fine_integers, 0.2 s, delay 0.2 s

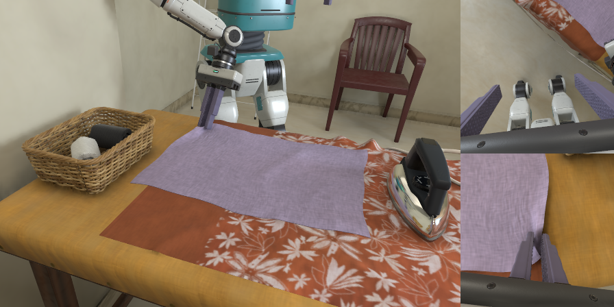R 385 -352 18, 24 -40 -88, -87 -49 -1, 13. L 371 -23 351, 0 0 -100, 0 -100 0, 128. Camera 1202 -699 409, -77 41 -48, 45 89 4
38504,-35241,1787,24525,-14376,6203,1333,37141,-2348,35066,31415,-1,4,12800

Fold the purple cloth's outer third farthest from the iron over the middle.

37707,-35673,1486,24477,-14323,6181,520,37173,-2372,35057,31420,-5,-4,12800
